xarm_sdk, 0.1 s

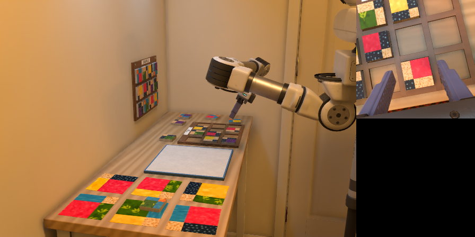R 578 -363 890, 46 -1 -89, 0 -100 1, 61. Base. Camera 435 1155 1283, 24 -93 -26, -97 -24 -1
arm.set_servo_cartesian([578.5, -362.6, 889.6, 179.4, -27.2, 0.0])
arm.set_gripper_position(468)
base.move(0.0, 0.0, 0.0)

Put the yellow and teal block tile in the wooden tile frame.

arm.set_servo_cartesian([578.7, -363.0, 889.3, 179.4, -27.2, 0.0])
base.move(4.4, -36.8, 0.0)
